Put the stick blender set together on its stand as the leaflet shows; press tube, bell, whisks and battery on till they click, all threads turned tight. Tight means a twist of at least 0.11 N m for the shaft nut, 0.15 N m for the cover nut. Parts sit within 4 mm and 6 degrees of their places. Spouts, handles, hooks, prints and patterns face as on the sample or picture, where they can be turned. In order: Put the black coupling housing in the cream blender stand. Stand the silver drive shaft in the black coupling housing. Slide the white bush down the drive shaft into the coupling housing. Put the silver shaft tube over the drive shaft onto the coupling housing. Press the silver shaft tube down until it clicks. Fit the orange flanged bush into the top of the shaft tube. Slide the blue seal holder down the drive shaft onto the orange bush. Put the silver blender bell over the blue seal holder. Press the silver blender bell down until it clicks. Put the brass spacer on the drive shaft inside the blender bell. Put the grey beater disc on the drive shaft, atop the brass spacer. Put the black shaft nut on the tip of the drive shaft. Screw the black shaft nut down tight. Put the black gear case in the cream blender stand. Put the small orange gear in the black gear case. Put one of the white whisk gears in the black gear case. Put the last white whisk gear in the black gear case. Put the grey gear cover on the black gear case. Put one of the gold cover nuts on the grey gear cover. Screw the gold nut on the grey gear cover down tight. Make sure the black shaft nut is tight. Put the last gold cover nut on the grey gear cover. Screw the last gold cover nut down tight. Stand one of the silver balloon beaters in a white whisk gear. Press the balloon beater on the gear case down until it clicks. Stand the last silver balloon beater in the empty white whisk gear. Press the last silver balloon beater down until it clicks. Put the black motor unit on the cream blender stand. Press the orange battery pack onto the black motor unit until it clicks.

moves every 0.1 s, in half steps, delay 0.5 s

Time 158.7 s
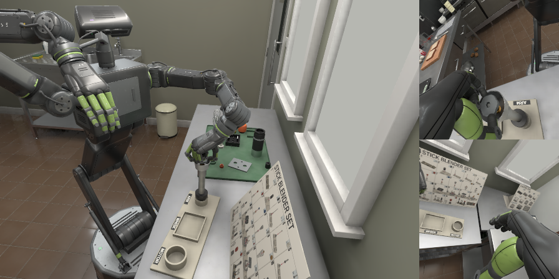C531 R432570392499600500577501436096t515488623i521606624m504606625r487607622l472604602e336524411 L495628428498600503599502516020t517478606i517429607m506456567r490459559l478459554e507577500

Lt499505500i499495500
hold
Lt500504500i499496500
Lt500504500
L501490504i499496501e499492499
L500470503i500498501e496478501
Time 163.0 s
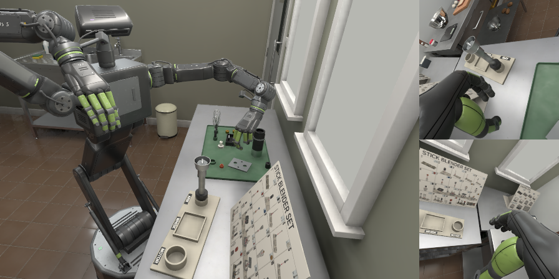C531 R432569392499600500577501436096t515488623i521606624m504606625r487607622l472604602e336524411 L540632467508600498569496572033t515476624i524428625m506428625r490460565l479461558e517577545

L564554544501468493500
L561558541501468493500
L551560534501472493500
L538560527501476496500
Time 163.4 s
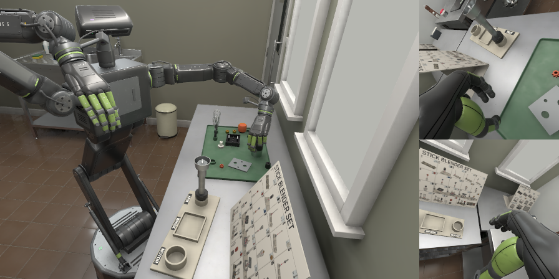C531 R432570392499600500577501436096t515488623i521606624m504606625r487607622l472604602e336524411 L556643478512599500550494586033t515477624i524429625m506429625r490460566l479461559e516581552

L523548517501482496500e503516489
L511534508501488496500
L503514500500494497500
hold
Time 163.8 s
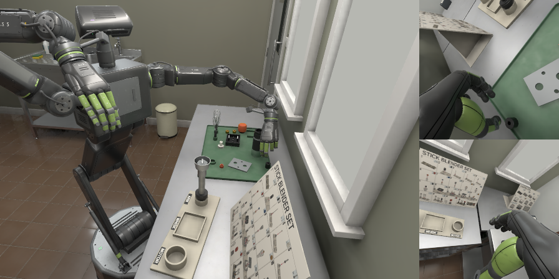C531 R432569392499600500577501436096t515488623i521606624m504606625r487607622l472604602e336524411 L570657487516599505528491596033t515477624i524429625m506429626r490460566l479461559e516588552

L497496500
hold
hold
hold
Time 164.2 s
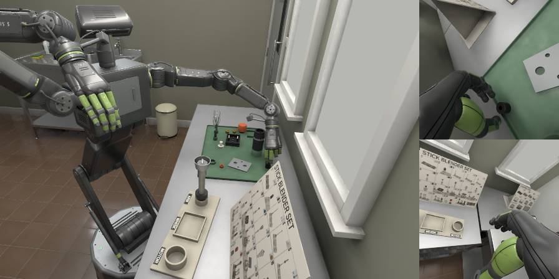C531 R432570392499600500577501436096t515488623i521606624m504606625r487607622l472604602e336524411 L573665489517598507518490598033t515477624i524429625m506429626r490460566l479461559e516591551

L497496497
hold
L496496499
hold
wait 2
